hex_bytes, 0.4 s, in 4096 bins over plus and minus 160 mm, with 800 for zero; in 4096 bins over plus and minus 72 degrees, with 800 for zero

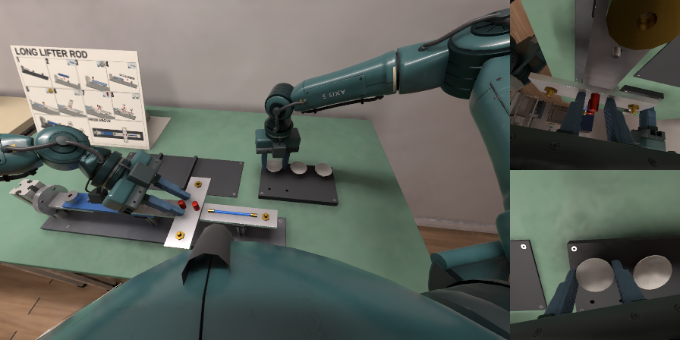R 57 440 389, 0 100 0, 100 0 7, 47. L -158 366 216, 71 70 -7, 10 0 99, 28. Base. Head -10 50. Camera 485, 0 77 64, 100 0 0

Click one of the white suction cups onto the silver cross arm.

7FC7FE7E58047F5801A8F800800800800800800BF5800800800800800
